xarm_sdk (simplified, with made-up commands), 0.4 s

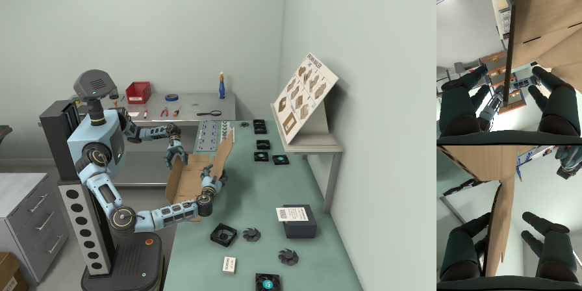R 568 -146 938, 28 96 4, -89 24 38, 42, tips 18 -30 130, 19 29 131, -19 29 131, -19 -30 131. L 373 76 854, 7 -88 -47, 93 -11 34, 70, tips 19 44 131, 19 -42 131, -19 -43 131, -19 43 131. Base. Camera 509 -1251 1698, 6 87 -49, 100 -8 -3
right.set_servo_cartesian([567.6, -146.1, 937.8, 83.6, 67.3, 158.0])
right.set_gripper_position(323)
right.move_thumb(18.3, -29.9, 130.5)
right.move_index(18.6, 28.8, 131.0)
right.move_middle(-18.6, 29.3, 130.9)
right.move_ring(-18.6, -29.6, 130.9)
left.set_servo_cartesian([373.4, 76.2, 853.6, 143.9, 54.3, 52.7])
left.set_gripper_position(536)
left.move_thumb(18.9, 44.2, 131.3)
left.move_index(18.6, -42.4, 131.1)
left.move_middle(-18.6, -43.2, 131.5)
left.move_ring(-18.6, 42.7, 131.3)
base.move(0.0, 0.0, 0.0)

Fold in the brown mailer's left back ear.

right.set_servo_cartesian([567.0, -152.7, 938.0, 83.5, 67.3, 157.9])
right.set_gripper_position(337)
right.move_thumb(18.3, -30.6, 130.4)
right.move_index(18.6, 30.3, 131.0)
right.move_middle(-18.6, 30.7, 130.9)
right.move_ring(-18.6, -30.4, 130.9)
left.set_servo_cartesian([373.5, 76.1, 853.7, 143.8, 54.4, 52.6])
left.set_gripper_position(574)
left.move_thumb(18.9, 45.9, 131.3)
left.move_index(18.6, -45.8, 130.8)
left.move_middle(-18.6, -46.7, 131.3)
left.move_ring(-18.6, 46.1, 131.0)
base.move(-0.1, -0.2, 0.0)
